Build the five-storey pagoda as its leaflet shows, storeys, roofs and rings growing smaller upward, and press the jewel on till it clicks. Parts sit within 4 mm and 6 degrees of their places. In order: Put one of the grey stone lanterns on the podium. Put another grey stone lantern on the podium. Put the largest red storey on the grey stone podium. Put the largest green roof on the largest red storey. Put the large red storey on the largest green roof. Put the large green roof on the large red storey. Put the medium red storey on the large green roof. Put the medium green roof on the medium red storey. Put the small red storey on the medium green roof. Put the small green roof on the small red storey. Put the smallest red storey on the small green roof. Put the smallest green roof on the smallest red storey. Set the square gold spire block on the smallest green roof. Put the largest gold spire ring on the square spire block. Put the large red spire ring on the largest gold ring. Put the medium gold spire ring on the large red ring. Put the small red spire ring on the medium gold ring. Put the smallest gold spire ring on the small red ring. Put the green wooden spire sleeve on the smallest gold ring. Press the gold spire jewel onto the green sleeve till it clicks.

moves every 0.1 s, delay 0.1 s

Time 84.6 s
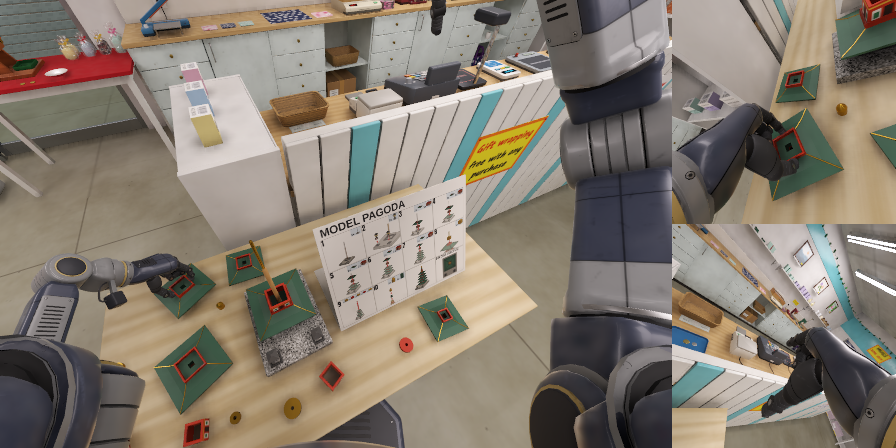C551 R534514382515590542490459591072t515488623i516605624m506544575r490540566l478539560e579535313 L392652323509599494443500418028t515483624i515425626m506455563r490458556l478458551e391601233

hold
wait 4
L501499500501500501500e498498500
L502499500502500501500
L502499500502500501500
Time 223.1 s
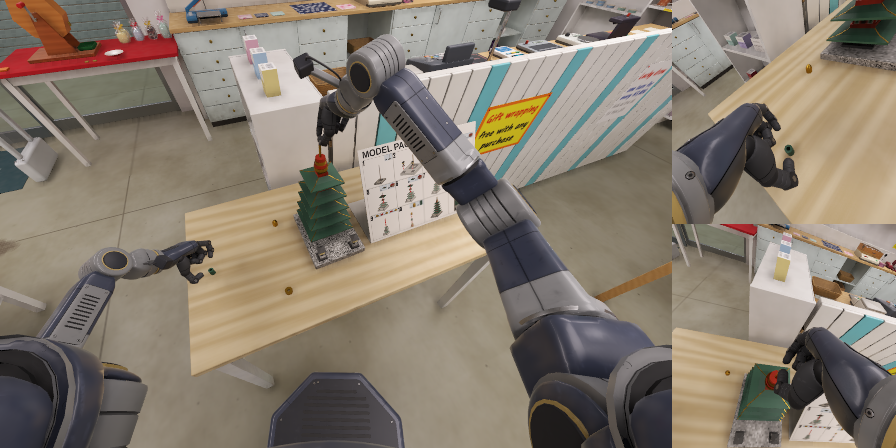C551 R488578381466594495486501599002t517535606i518560608m507543574r490540566l479539560e564570317 L405654338534594496487500401031t515484608i516421607m506457574r490460566l479461559e389599237

R500494497t500491500i499508500
R498490494t499487500i498515500
R494495486t499487501
R489505478t499491500
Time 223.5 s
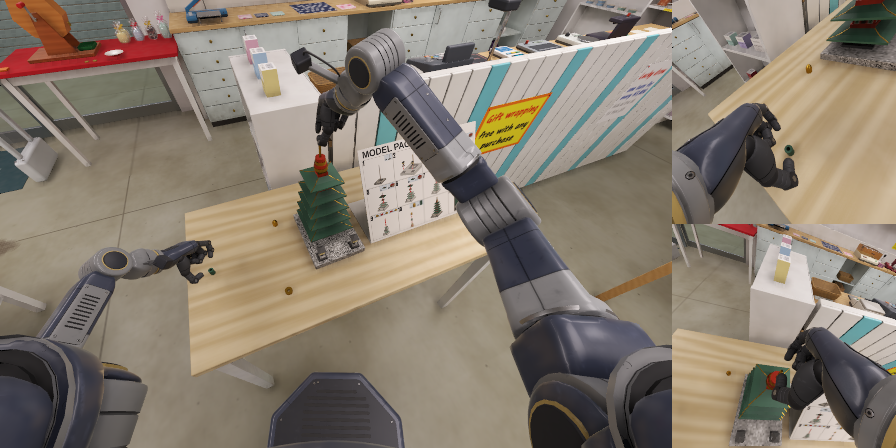C551 R487576378466594495487501599019t517524607i517572608m507543574r490540566l479539560e563569317 L405654338534594496487500401031t515484608i516421607m506457574r490460566l479461559e389599237

R485515469e501514496
R483522463e501517495
R484530461e501524492
R485535461e500527490
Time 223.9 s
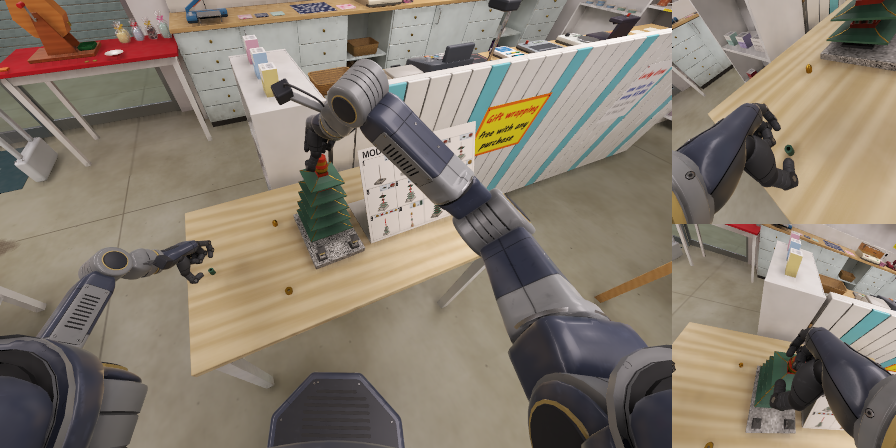C551 R479585364467594495487501599025t516519606i516575608m507543574r490540566l479539560e564577315 L405654338534594496487500401031t515484608i516421607m506457574r490460566l479461559e389599237

R488538464e501528488
R491541467500500500500e503529486
R494545470500502500500e503530483
R496546471500504500500e502530481
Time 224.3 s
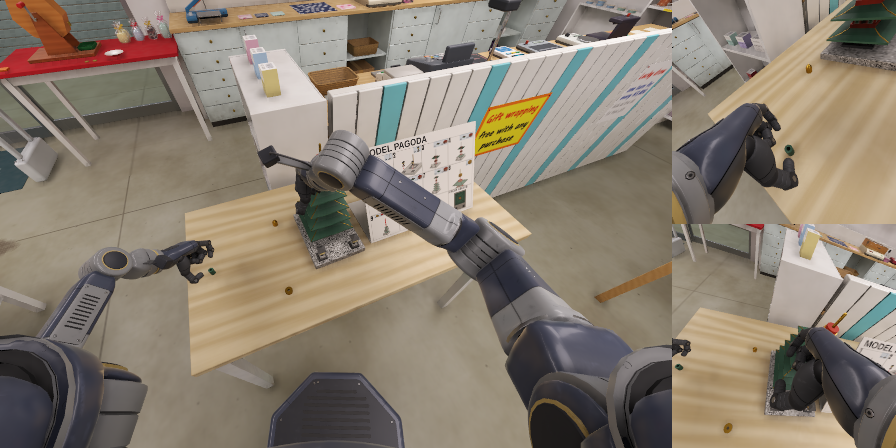C551 R475604349466594496488500599025t516519606i516575608m507543574r490540566l479539560e565590309 L405654338534594496487500401031t515484608i516421607m506457574r490460566l479461559e389599237

R496547472500508500500e499530480
R495548473500512500500e494529480
R494548474500515500500e489527479
R493547474500517500500e485524480
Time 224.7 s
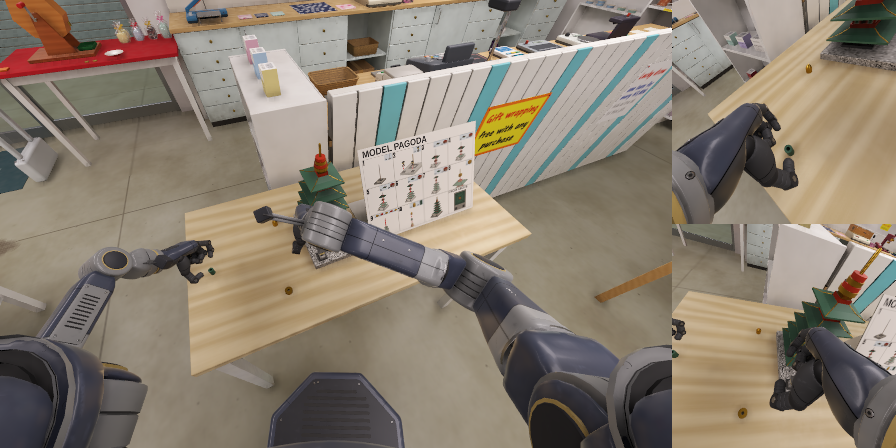C551 R472625338466594501505500600025t516519606i516575608m507543574r490540566l479539560e562603299 L405654338534594496487500401031t515484608i516421607m506457574r490460566l479461559e388599237

R491546474500517500500e480521481
R488545475500517500500e477518483
R487542477500515500500e477514486
R488536480500512500500e479510489
